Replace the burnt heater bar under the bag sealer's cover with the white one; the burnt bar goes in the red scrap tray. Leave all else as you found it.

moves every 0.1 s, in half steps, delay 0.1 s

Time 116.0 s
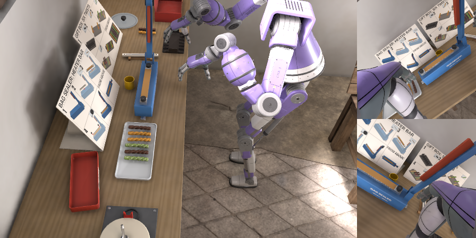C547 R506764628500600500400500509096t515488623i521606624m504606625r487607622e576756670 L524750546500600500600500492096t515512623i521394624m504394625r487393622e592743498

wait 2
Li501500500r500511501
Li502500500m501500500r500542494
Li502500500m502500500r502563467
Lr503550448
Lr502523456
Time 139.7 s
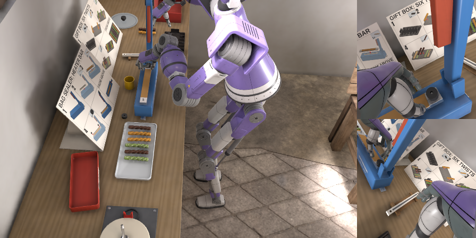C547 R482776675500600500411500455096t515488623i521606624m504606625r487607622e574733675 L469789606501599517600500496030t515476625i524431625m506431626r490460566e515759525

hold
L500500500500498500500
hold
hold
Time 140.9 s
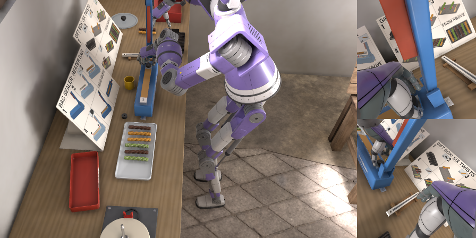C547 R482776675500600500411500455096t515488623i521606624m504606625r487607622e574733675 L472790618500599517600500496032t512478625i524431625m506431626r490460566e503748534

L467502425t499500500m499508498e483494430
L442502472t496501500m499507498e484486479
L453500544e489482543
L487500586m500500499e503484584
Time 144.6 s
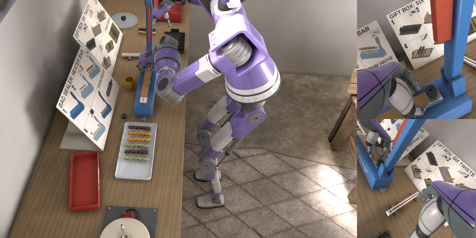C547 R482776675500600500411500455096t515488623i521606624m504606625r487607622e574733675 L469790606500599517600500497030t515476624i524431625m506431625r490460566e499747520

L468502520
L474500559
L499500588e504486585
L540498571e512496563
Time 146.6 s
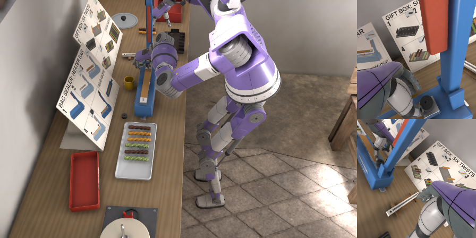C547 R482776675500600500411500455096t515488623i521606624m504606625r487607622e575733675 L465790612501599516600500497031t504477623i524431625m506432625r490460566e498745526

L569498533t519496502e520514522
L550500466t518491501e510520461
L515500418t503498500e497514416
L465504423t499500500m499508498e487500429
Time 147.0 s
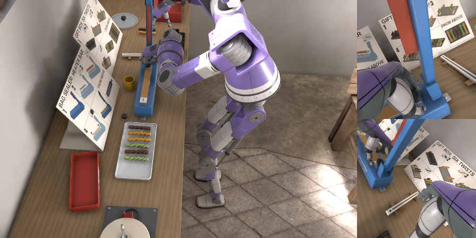C547 R482776676500600500411500455096t515488623i521606624m504606625r487607622e575733675 L474789615500598518600501496035t518475624i524429626m507422627r490460566e500746531

L441504471t497501500m499507498e484486479
L450500544m500501500e489482543
L489500587e503486584
L537498571e515500563
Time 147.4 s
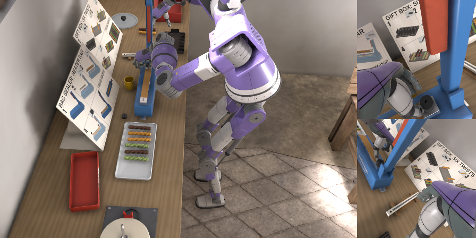C547 R482776675500600500411500455096t515488623i521606624m504606625r487607622e574733675 L465790612501599516600500497032t504478623i524431625m506431625r490460566e498744526

L569498533t519495502
L549500463t516491500
L514500415t503497500
L483504418t499500500e488502424
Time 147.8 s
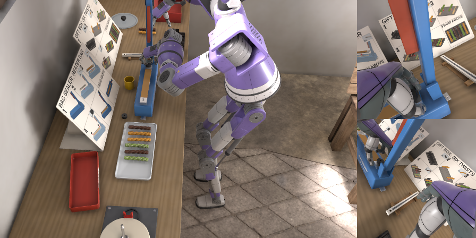C547 R482776676500600500411500455096t515488623i521606624m504606625r487607622e575733675 L474789615500598518600501496035t518475624i524429626m508422627r490460566e500746531

L473504451m499507498
L476498488m500501499
hold
Lt499500500m500499500
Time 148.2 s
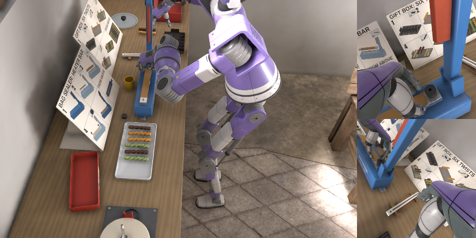C547 R482776675500600500411500455096t515488623i521606624m504606625r487607622e575733675 L469790606500599517600500497029t516476624i524431625m506431625r490460566e498746520

hold
L498500499m500500501
hold
L489500504
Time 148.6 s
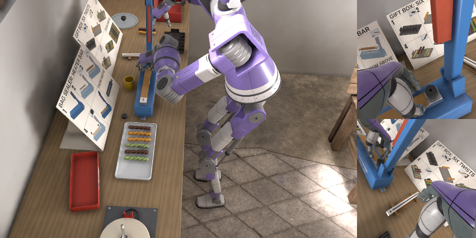C547 R482776675500600500411500455096t515488623i521606624m504606625r487607622e574733675 L469790606500599517600500497030t515476624i524431625m506431625r490460566e498746520

L474500509
L470500535501502498500
L485500576
L518500581e509490579
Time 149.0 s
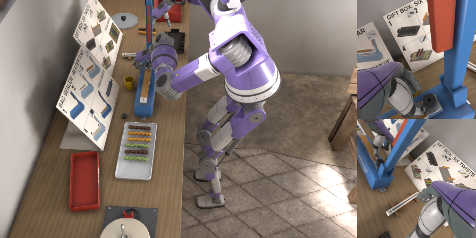C547 R482776675500600500411500455096t515488623i521606624m504606625r487607622e574733675 L465790610501599517600499496031t512477624i524431625m506431626r490460566e498745524

L558498555t511498501e515504547
L564498505t522494503e514516493
L534502435t510495500e503520434
L489502414t502498500e492506420
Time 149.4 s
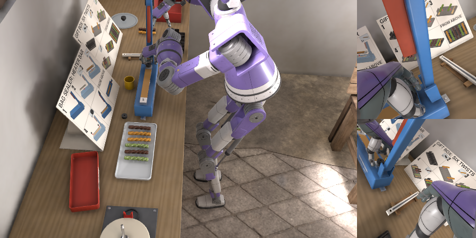C547 R482776676500600500411500455096t515488623i521606624m504606625r487607622e575733675 L474789617501598518600500495034t516476625i524431625m508424627r490460566e500745532

L450506445498498499500t499500500m498510497e485492456
L443502509i499506499m500503499e486482514
L466500574i500501500m500500499e496482573
L513498584t499500500m500499500
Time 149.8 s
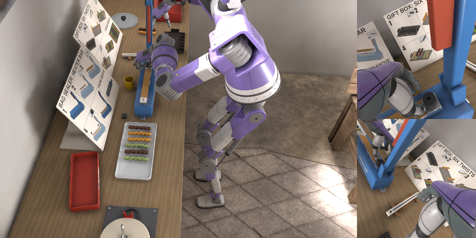C547 R482776675500600500411500455096t515488623i521606624m504606625r487607622e574733675 L465790610501599517600500496030t512477624i524431625m506432625r490460566e497745523

L557498553t512497501
L561498499t522490502
L533500431t506496500e500518429
L489502414t500499500e488504419
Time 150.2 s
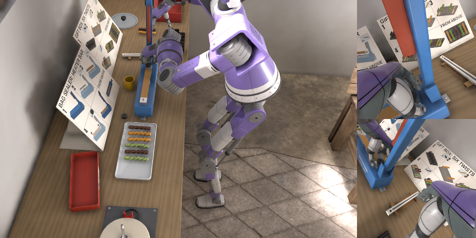C547 R482776675500600500411500455096t515488623i521606624m504606625r487607622e575733675 L473789617500598518600500496033t517476625i524431625m507424627r490460566e500746532

L450504447m499509498e483488452
L443500515i499505499m500502500e487482515
L466500574i500501500e496482573
L512500581e509494579
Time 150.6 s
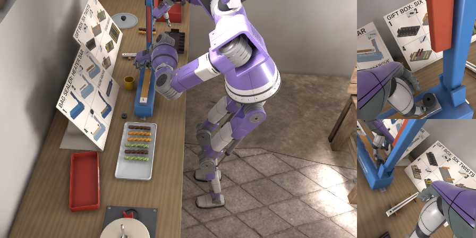C547 R482776675500600500411500455096t515488623i521606624m504606625r487607622e574733675 L464790612501599517600499497032t504479624i524431625m506431625r490460566e497743528

L557498553e518508547
L562498501t522490501
L534502432t506495499
L498502412t500499500
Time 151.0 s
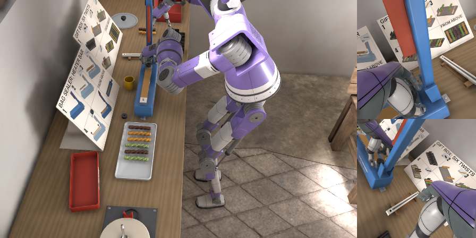C547 R482776676500600500411500455096t515488623i521606624m504606625r487607622e575733675 L473789616500598518600500496033t517476624i524431626m507424627r490460566e499745532

L478504439i499503499m499508498e490496444
L474500491i498506498m500502499
L483500533i499501500
L495500549m500499500
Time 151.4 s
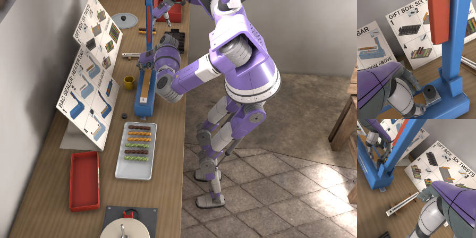C547 R482776675500600500411500455096t515488623i521606624m504606625r487607622e574733675 L469790607501598518600500496029t515476625i523432625m506431625r490460566e498745521

L500500537
L500498518
hold
hold
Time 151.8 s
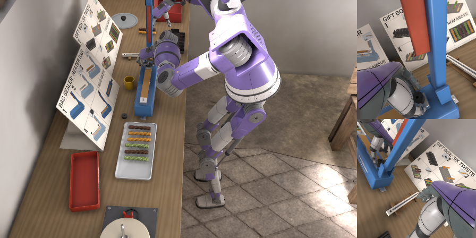C547 R482776675500600500411500455096t515488623i521606624m504606625r487607622e574733675 L469790614501598517600500496030t515476625i523431626m506430625r490460566e499745529

hold
Lt499499499
Li500506500m500504501
Lt500499500
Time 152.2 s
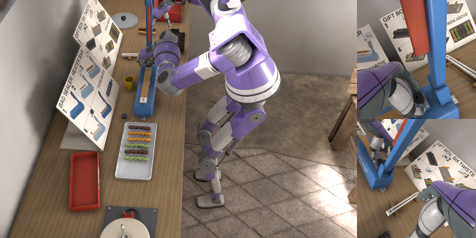C547 R482776675500600500411500455096t515488623i521606624m504606625r487607622e574733675 L469789614501598517600500496030t515476624i523431626m506430625r490460566e499745529

Lt501500500i500506500m500505500
Li500506499m500506499
Li500506500m500506500
Li500506500m500505500
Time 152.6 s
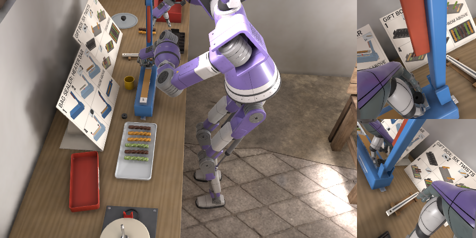C547 R482776675500600500411500455096t515488623i521606624m504606625r487607622e574733675 L469789614501598517600500496023t515477624i523440626m506438625r490460566e499745529

Lt500499500i500501500m500501500
Lt500492498i500503498m500502498r500500499
Lt501485497i499505497m500505497r500500497
Lt501481495i499508497m500508496
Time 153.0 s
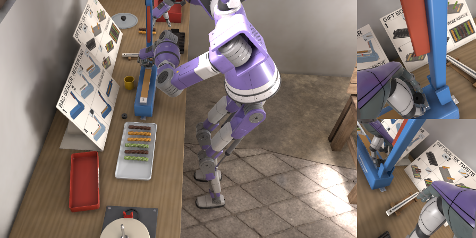C547 R482776675500600500411500455096t515488623i521606624m504606625r487607622e574733675 L469790614501598517600500496021t515476624i524441625m506439625r490460565e499745529

L500500500500496500500t501483496r500500497
L500498500500486500500t501483496i498509498m499509497r500500497
L500496500500478500500
L503494500500476500500i498508497r500500497
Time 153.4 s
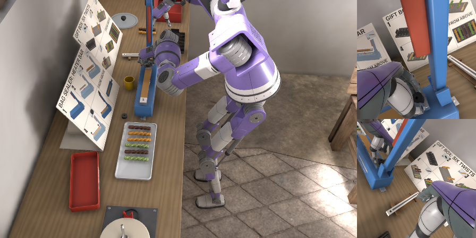C547 R482776675500600500411500455096t515488623i521606624m504606625r487607622e574733675 L469789614500598518600500503019t515474624i524442626m506439625r490460561e499745530

L503496500500480500500
L500498500r500499497
hold
hold
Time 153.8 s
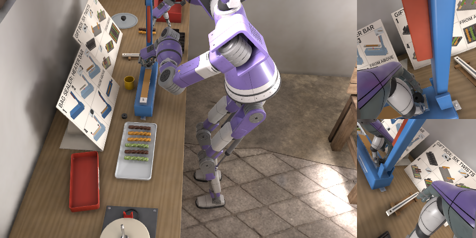C547 R482776675500600500411500455096t515488623i521606624m504606625r487607622e574733675 L469789614498598518599500514018t515474624i524442625m506439625r490459558e501746533

Lr500499499
L500492500e492492501
L500480500
L500474500500508500500r500499499
L503478500500522500500
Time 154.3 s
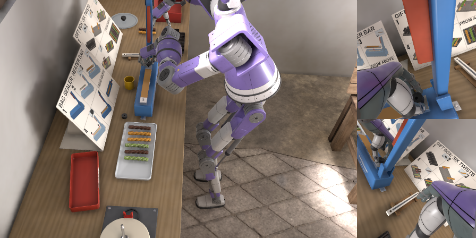C547 R482776675500600500411500455096t515488623i521606624m504606625r487607622e574733675 L469787614498598518599500513018t515474624i524442625m506439625r490458557e500745533

L511488499500528500500
L527496499500522500500
L550500500500512500500
L572502501e514516502
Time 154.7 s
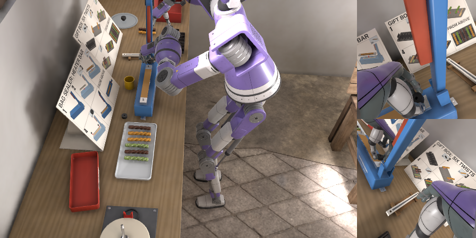C547 R482776675500600500411500455096t515488623i521606624m504606625r487607622e574733675 L472784614500598518600500498018t515474624i524442625m506439625r490457556e498744529

L584516500e522520505
L584540500e543538505
L567560499e565556500
L547574500e571558497
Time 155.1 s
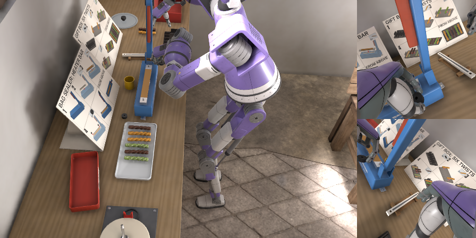C547 R482776675500600500411500455096t515488623i521606624m504606625r487607622e574733675 L490789614501598518600500496018t515474624i524442625m506440625r490457556e507753529

L527572499e560544494
L516568500e552534494
L508558499e538522495
L503550500e521512497
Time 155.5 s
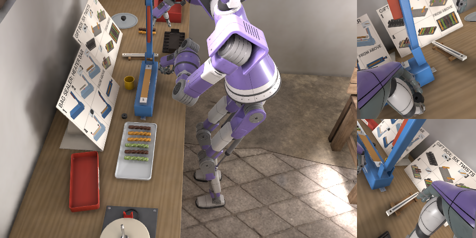C547 R482776675500600500411500455096t515488623i521606624m504606625r487607622e574733675 L495804614501598517600500496018t515474624i524442625m506440625r490457556e518760529

L501540498
L501530498
L500518500
hold
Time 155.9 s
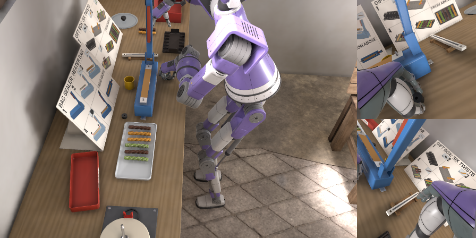C547 R482776675500600500411500455096t515488623i521606624m504606625r487607622e574733675 L496811614501598517600500496018t515474624i524442625m506440625r490457556e520761528

hold
L500500500
hold
hold
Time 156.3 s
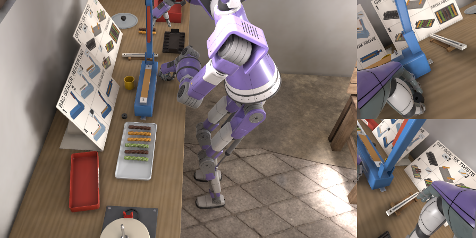C547 R482776675500600500411500455096t515488623i521606624m504606625r487607622e574733675 L495811614501598517600500496018t516475624i524442625m506440625r490457556e520761528

hold
Lt500485496i499506498m500507497
L500502500t500494499i499503499m500503499
L502504501t500501500i500499500m500499500
Lt500501500
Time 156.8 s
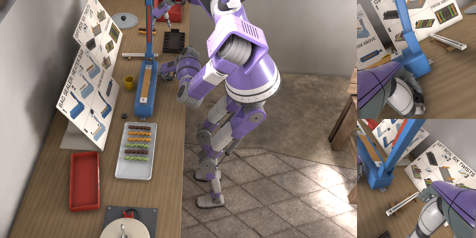C547 R482776675500600500411500455096t515488623i521606624m504606625r487607622e574733675 L495811614501598518600500496020t515476624i524442625m506440625r490457556e520761528

Lt500501500i500498500m500498501
Lt500501500i500498500m500497501
Lt500503500i500495500m500493501
Lt500509499i500486500m500483500r500502505
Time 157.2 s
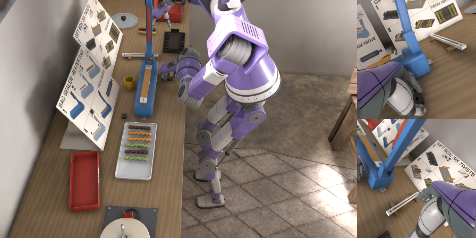C547 R482776675500600500411500455096t515488623i521606624m504606625r487607622e574733675 L496811614501598517600500496024t515478625i524439625m505439624r490457556e520761528

Lt500510499i500485500m501478500r500501505
Lt500505500m501480500r500501506
Lt500499500i500495500m501486500r500501505
Lm501488501r500501505
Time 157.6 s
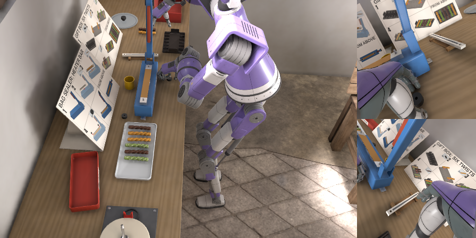C547 R482776675500600500411500455096t515488623i521606624m504606625r487607622e575733675 L496812614501598518600500496048t515487624i524424625m506423623r490459562e520761528

Lt500497500m501489502
hold
L494498500t500496500i500501500m500495502
L494482500t499500500i500499500m500500501
L494458500t500501500m500501501
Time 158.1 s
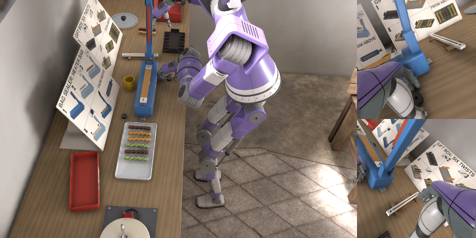C547 R482776675500600500411500455096t515488623i521606624m504606625r487607622e575733675 L497811614500598518600500496046t515483624i524423625m506420624r490460566e521761529

L492430501i500499500m500502501
L487412500e474484506
L477404499e465478510
L467404496497500500500m500500499e460472513
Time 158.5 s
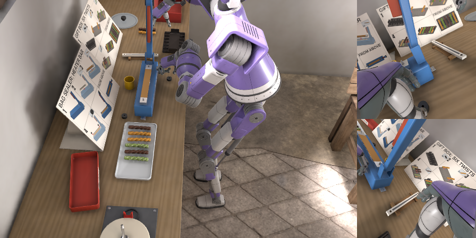C547 R482776675500600500411500455096t515488623i521606624m504606625r487607622e574733675 L495799614501598518600500496046t515484624i524423625m506422626r490460566e518760529

L455426475493500499500e446464493
L445452448490500499500e432456466
L437476426489500501500e431454442
L438492419487500500500e449464433
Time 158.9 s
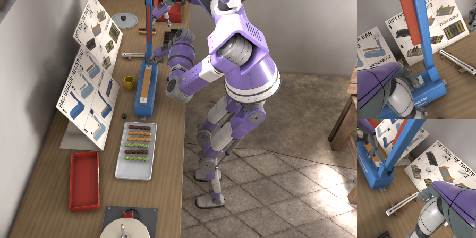C547 R482776675500600500411500455096t515488623i521606624m504606625r487607622e574733675 L486784609501599514600500496046t515484624i524423625m506422625r490460566e507753527

L444502421487500500500e469476437
L447504426487500500500
L455512438489500501500
L463524448492500501500
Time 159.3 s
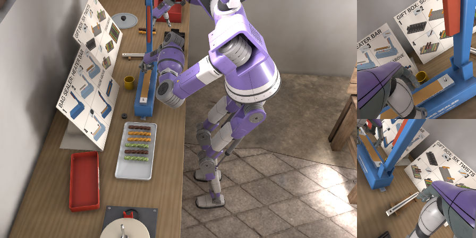C547 R482776675500600500411500455096t515488623i521606624m504606625r487607622e574733675 L474783592500600505600500496046t515484624i524423625m506422625r490460566e499747513

L476538467494500500500
L489544482496500499500
L495542493497500500500
L498532499
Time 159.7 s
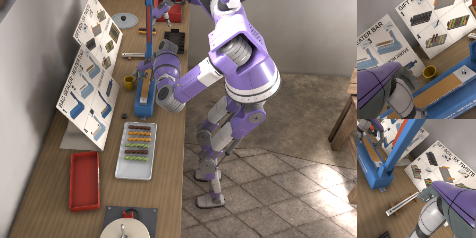C547 R482776675500600500411500455096t515488623i521606624m504606625r487607622e574733675 L469790584500600501600500496046t515484624i524423625m506422625r490460566e500747507

L500520500
hold
hold
Lt500496500i500504500m500504500
Lt500495500
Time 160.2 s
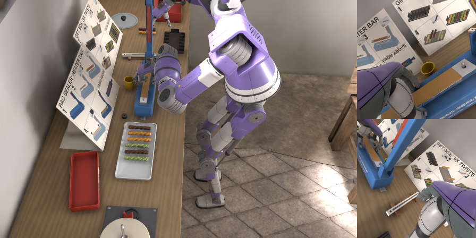C547 R482776675500600500411500455096t515488623i521606624m504606625r487607622e574733675 L468794584500600500600500496046t515484624i524423625m506422625r490460566e501748507

Li500505500m500504500
Lt500496500i500504500m500504500
Lt500496500i500504500m500504500
Lt500496500i500504500m500504500
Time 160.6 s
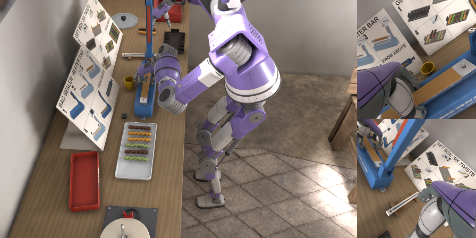C547 R482776675500600500411500455096t515488623i521606624m504606625r487607622e574733675 L469794584500600500600500496038t515481624i524428625m506427625r490460566e501748507

Lt500495500i500504500m500504500
Lt500495500i500504500m500504500
Lt500495500i500504500m500504500
Lt500494500i500499500m500499500
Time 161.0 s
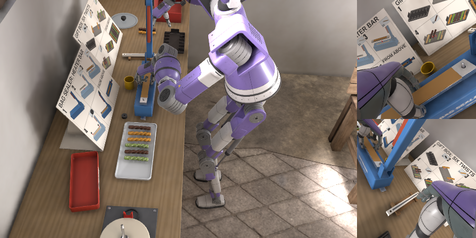C547 R482776675500600500411500455096t515488623i521606624m504606625r487607622e574733675 L469794584500600500600500496031t515479625i524432625m506432625r490460566e501748507

Lt500498500i500501500m500501500
Lt500494498i500503499m500502499r500500499
L498500499t500493498m500504499r500500497
L500492500i499504499e493492499
L500482500r500500497
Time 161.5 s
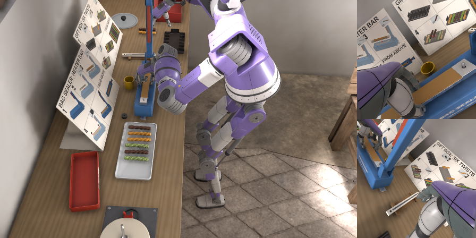C547 R482776675500600500411500455096t515488623i521606624m504606625r487607622e574733675 L469794584500600500600500496028t515477624i524433625m506433625r490459564e501748507

L500470500r500500497
L500462500
L500460500
L499464502r500499498
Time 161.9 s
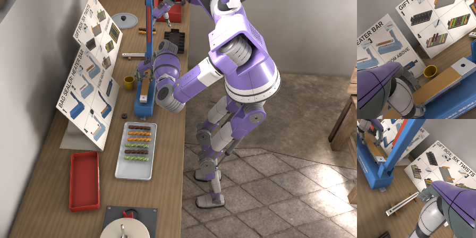C547 R482776675500600500411500455096t515488623i521606624m504606625r487607622e574733675 L469788584500600500600500496028t515477624i523433625m506433625r490459561e499746507

L500472500
L500480500
L500490500
hold
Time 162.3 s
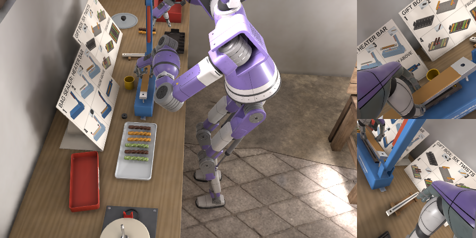C547 R482776675500600500411500455096t515488623i521606624m504606625r487607622e574733675 L469782584500600500600500496028t515477624i523433625m506433625r490458559e498745508

hold
hold
hold
hold
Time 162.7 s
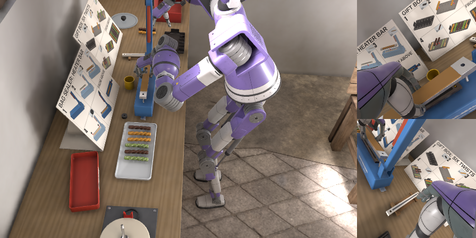C547 R482776675500600500411500455096t515488623i521606624m504606625r487607622e574733675 L468782584500600500600500496028t515477624i523433625m506433625r490458559e498745508

L498500499
hold
hold
hold
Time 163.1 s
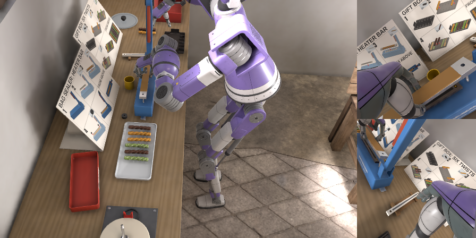C547 R482776675500600500411500455096t515488623i521606624m504606625r487607622e574733675 L468782584500600500600500496028t515477624i523433625m506433625r490458559e498745508

L525500489
L551502477e512508479
L577504465e520514470
L590506459e528520466
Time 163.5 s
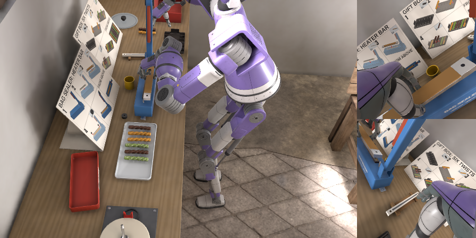C547 R482776675500600500411500455096t515488623i521606624m504606625r487607622e574733675 L475783581500600500600500496028t515477624i523433625m506433625r490458559e499746505

L594516457e537526466
L589532460e541526467
L559558474e539522473
L529580488e532520480
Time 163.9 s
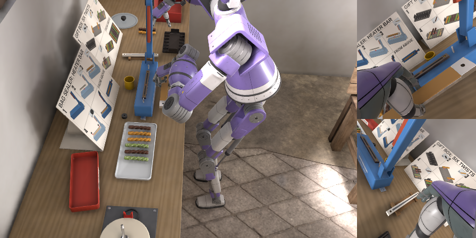C547 R482776675500600500411500455096t515488623i521606624m504606625r487607622e574733675 L493788572500600501600500496028t515477624i523433625m506433625r490458559e506751498

L508582496e525516489
L503576500e521514494
L500562500e515510497
L500552500e513508498
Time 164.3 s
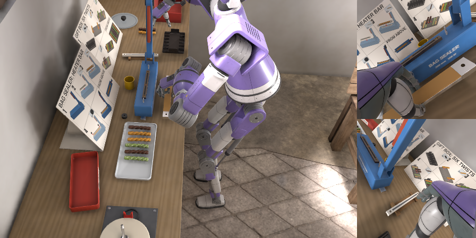C547 R482776675500600500411500455096t515488623i521606624m504606625r487607622e574733675 L495804572500600500600500496028t515477624i523433625m506433625r490458559e512754495

L500540500e510506501
L500528500
L500516500
hold
